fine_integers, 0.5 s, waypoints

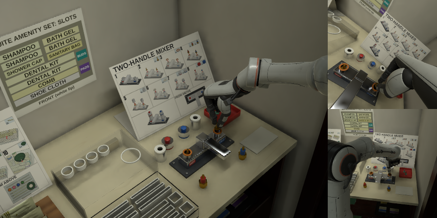R 624 -125 109, 0 1 -100, 100 1 0, 0, tips 21 49 177, 24 73 178, 9 62 97, -14 58 87, -31 57 79. Base. Camera -11 595 964, 61 -47 -64, -64 -76 -6
62432,-12509,10882,-22012,-22313,-38,0,2107,4937,17719,2360,7284,17816,899,6191,9739,-1395,5809,8703,-3054,5720,7858,0,0,0

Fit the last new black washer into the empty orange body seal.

62439,-12475,9693,-22190,-22147,-74,0,2164,5644,17568,2379,7173,17757,897,6191,9769,-1410,5788,8730,-2964,5643,7877,2,0,0
